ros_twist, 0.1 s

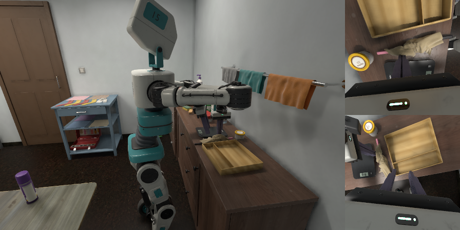R 337 -135 172, 33 1 -94, -46 -87 -17, 46. L 502 3 53, 0 1 -100, -99 13 0, 2. Base. Camera -86 -929 588, 24 91 -35, 97 -26 -2

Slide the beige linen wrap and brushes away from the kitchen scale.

right_twist: {linear: {x: 0.000, y: 0.000, z: 0.000}, angular: {x: 0.00, y: 0.00, z: 0.00}}
right_gripper: {position: 0.046}
left_twist: {linear: {x: -0.002, y: -0.014, z: 0.018}, angular: {x: 0.00, y: 0.00, z: 0.00}}
left_gripper: {position: 0.001}
cmd_vel: {linear: {x: 0.000, y: 0.000}, angular: {z: 0.00}}
